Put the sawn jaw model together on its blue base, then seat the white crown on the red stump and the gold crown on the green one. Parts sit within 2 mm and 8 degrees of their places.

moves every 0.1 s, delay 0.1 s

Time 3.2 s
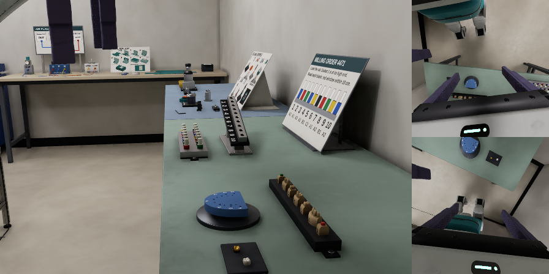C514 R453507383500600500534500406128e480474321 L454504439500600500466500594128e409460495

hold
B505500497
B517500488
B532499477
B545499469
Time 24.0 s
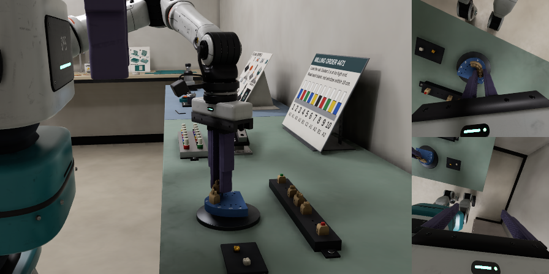C514 R480507335500600500517500402128e461475271 L507573436500600500440500580017e473481499

L500505500
L500505500
L500505500499500500500
L500504500
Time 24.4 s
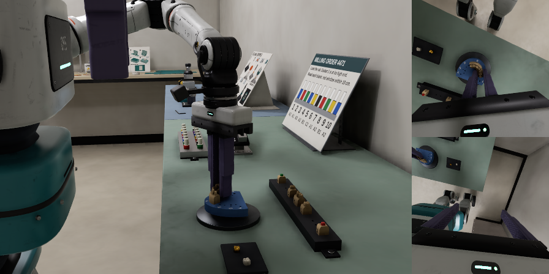C514 R480507335500600500517500402128e461475271 L506575436500600500440500580017e474482499

hold
hold
L500500500
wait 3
L500500500500500500514
L500500500500500500510
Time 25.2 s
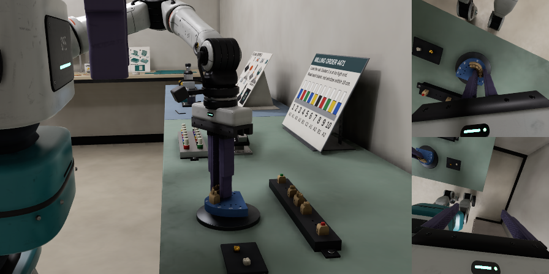C514 R480507335500600500517500402128e461475271 L506575436500600499440500580017e473482499

hold
hold
L500499500
L500497500
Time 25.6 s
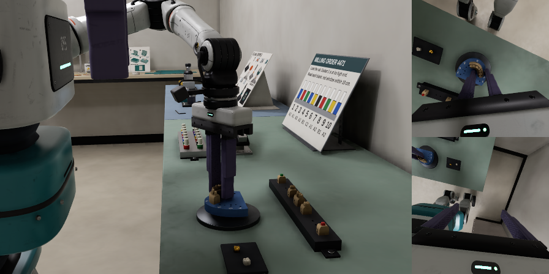C514 R480507335500600500517500402128e461475271 L506575436500600499440500580027e473482499

L500493500
L500486500
L503483500500498500503
L509487499500493500500
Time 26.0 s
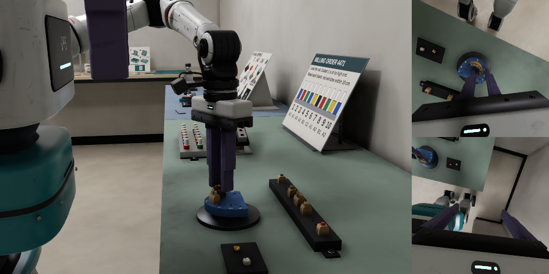C514 R480507335500600500517500402128e461475271 L507571436500600499440500580027e473481500

L516493498500487500500
L524496498501482500500
L531498497500477500500
L536499497500473500500
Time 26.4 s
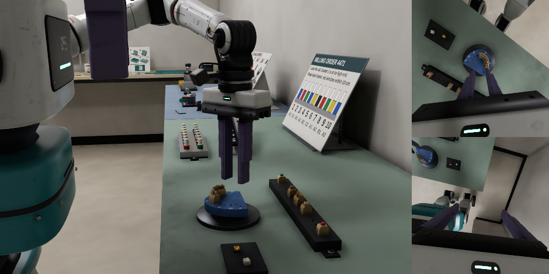C514 R480507335500600500517500402128e461475271 L515567436500600500424500564030e474480497

L538500497500470500500e513501477
L539500497500470499500
L538501496500471499500
L534505497500473499500
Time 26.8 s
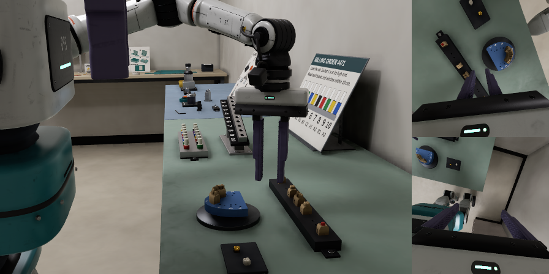C514 R480507335500600500517500402128e461475271 L532567434499600500403500525030e480481487

L530508498501477499500
L523509498501483499500
L515509498500489499500
L507507500
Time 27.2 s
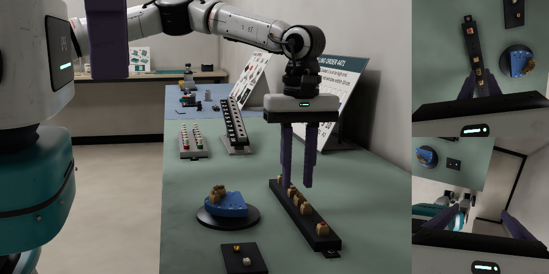C514 R480507335500600500517500402128e461475271 L544571433499600500400499493030e485486477

hold
L500501500
hold
hold
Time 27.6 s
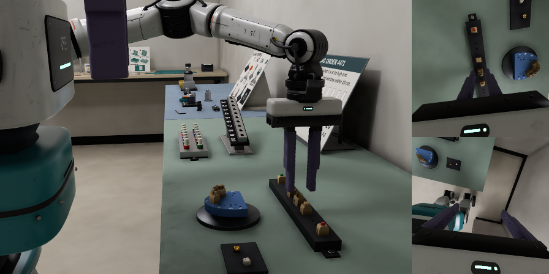C514 R480507335500600500517500402128e461475271 L545572433500600500400500491030e486487476

hold
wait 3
L501505501
L501510501500499500500
L500513500
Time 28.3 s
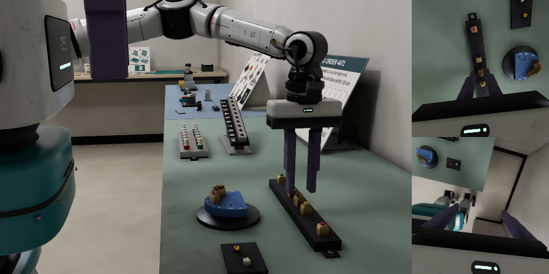C514 R480507335500600500517500402128e461475271 L545574433500600500400500491030e486488477

L500513500
L500511500
L500507500
L500503500
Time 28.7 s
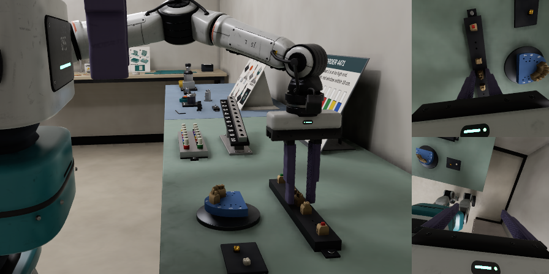C514 R480507335500600500517500402128e461475271 L545579433500600500400500490030e487491476

hold
hold
L500500500500500500479
hold
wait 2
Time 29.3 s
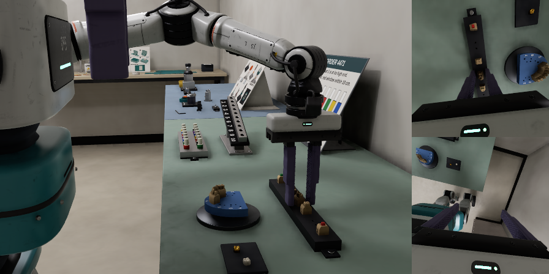C514 R480507335500600500517500402128e461475271 L545579433500600500400500490028e487491476

hold
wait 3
L500497500
L500493500
L500486500
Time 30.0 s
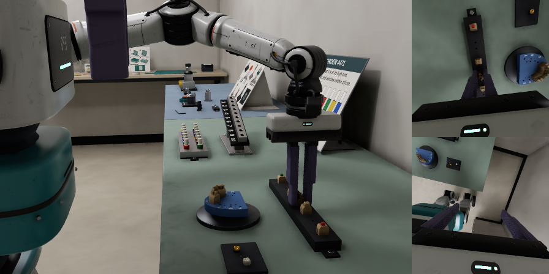C514 R480507335500600500517500402128e461475271 L545579433500600500400500490017e487491476

L499480500500499500500
L494477499500495501500
L487476497500490501500
L479481495500483500500e490477509
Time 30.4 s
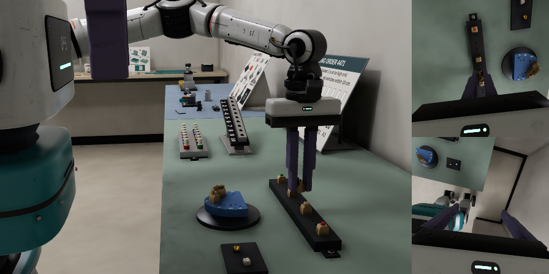C514 R480507335500600500517500402128e461475271 L544572433500600500401500489017e485487477

L472486493500478500500
L467493492500474501500
L465498492500471501500
L464500492499470500500
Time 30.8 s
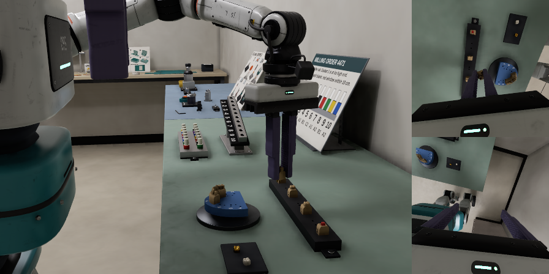C514 R480507335500600500517500402128e461475271 L532564430500600500410500457017e481477481

L463500492499470500500
L466500492500472501500e490481500
L470500493500475501500e491482496
L477502494500481501500
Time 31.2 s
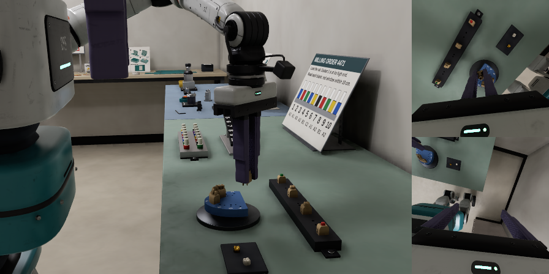C514 R480507335500600500517500402128e461475271 L516564427501600500438500422017e476469484

L483504496500486501500
L490509499
L496513500500498500500
L498513501
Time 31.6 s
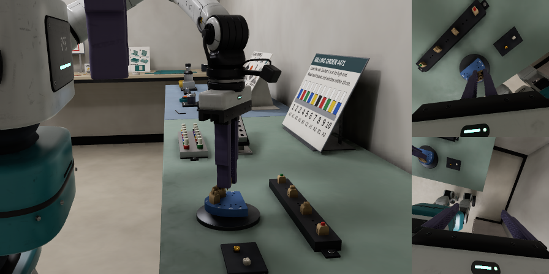C514 R480507335500600500517500402128e461475271 L509566425500600500456500410017e474465482

L498510501
L499507501
L500504500
L500502500
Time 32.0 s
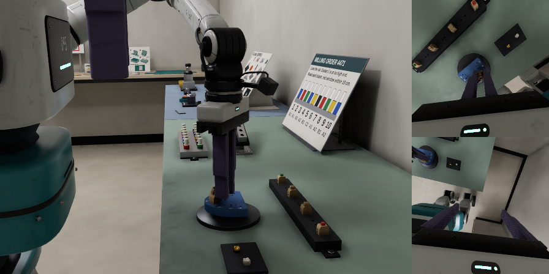C514 R480507335500600500517500402128e461475271 L508571425500600500456500410017e475467482

hold
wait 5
L500500500
L499502500
L499503500
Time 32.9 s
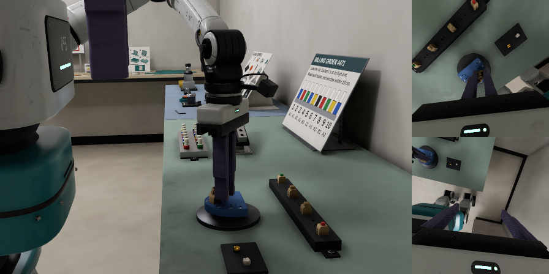C514 R480507335500600500517500402128e461475271 L508572425500600500456500410017e476467482

L500504500
L500505500
L500505500
L500505500
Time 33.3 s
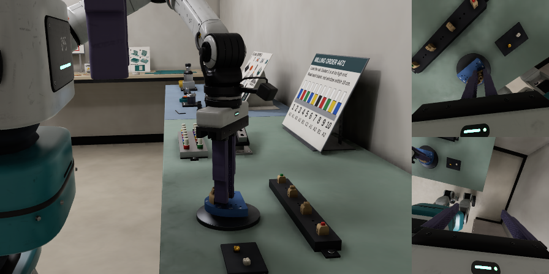C514 R480507335500600500517500402128e461475271 L508573425500600500456500410017e476468482

L500505500
L500504500
hold
hold
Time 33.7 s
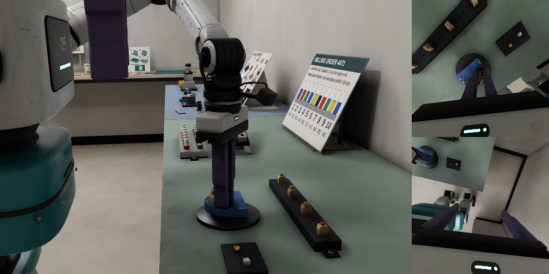C514 R480507335500600500517500402128e461475271 L508575425500600500456500410017e477469482

L500500500
hold
hold
hold
L500500500500500500514
L500500500500500500510
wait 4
L500499500
L500497500
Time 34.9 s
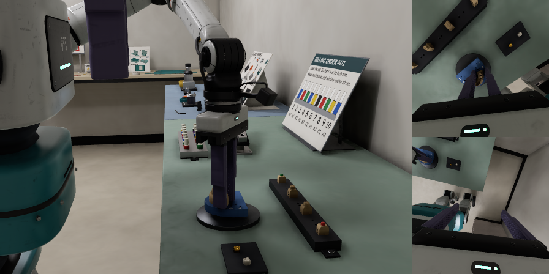C514 R480507335500600500517500402128e461475271 L508575425500600500456500410027e477469482

L500492500
L500485500
L503483499500502500503
L509488495500506500500
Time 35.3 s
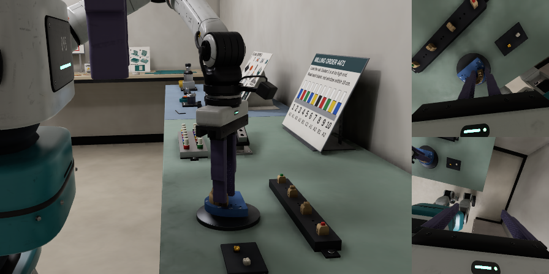C514 R480507335500600500517500402128e461475271 L507571425500600500456500410027e475467482

L517493491500512500500
L525497487500519500500
L532498483500524500500
L537499480500527500500
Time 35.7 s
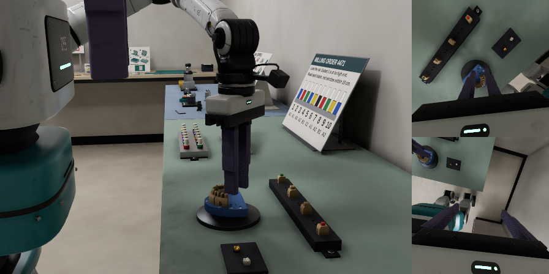C514 R480507335500600500517500402128e461475271 L515567422500600500441500420027e478470480

L540500479500529500500
L541501479500530499500
L540502479500530499500
L537504481500528499500
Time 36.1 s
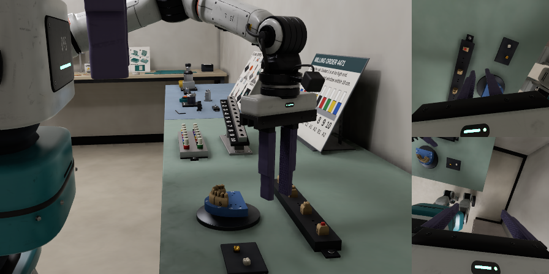C514 R480507335500600500517500402128e461475271 L532567413499600500412499452030e485480468

L531507484500523499500
L523509488500517499500
L516509492500512499500
L508507496
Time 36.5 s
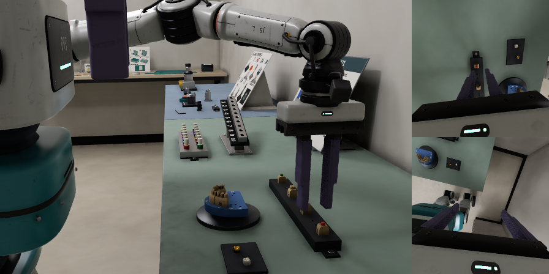C514 R480507335500600500517500402128e461475271 L544569406499600500402499483030e489491453

L502504499
hold
L501500500
hold
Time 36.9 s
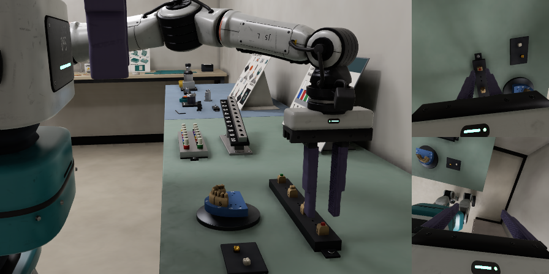C514 R480507335500600500517500402128e461475271 L547572405499600500400499490030e489494451

hold
hold
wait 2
L500505500500501499500
L499510500
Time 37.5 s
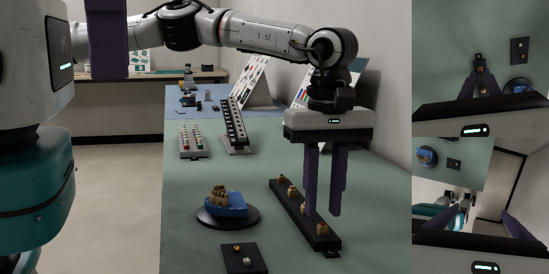C514 R480507335500600500517500402128e461475271 L547572405500600500400500490030e489494451

L499513500500501500500
L500513500
L500511500
L500507500
